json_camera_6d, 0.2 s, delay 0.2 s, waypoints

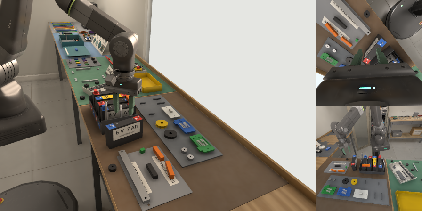R -121 15 793, -7 88 48, -97 -17 18, 42. Base. Camera 1433, 8 -87 -48
{"arm": {"position": [-0.121, 0.015, 0.793], "rotation": [-0.243, 0.448, -0.861, -0.968, -0.174, 0.182], "gripper": 0.042}, "base": [0.000, 0.000, 0.000]}

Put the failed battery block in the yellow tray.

{"arm": {"position": [-0.161, -0.040, 0.888], "rotation": [-0.596, 0.349, -0.723, -0.800, -0.337, 0.497], "gripper": 0.042}, "base": [0.000, 0.000, 0.000]}
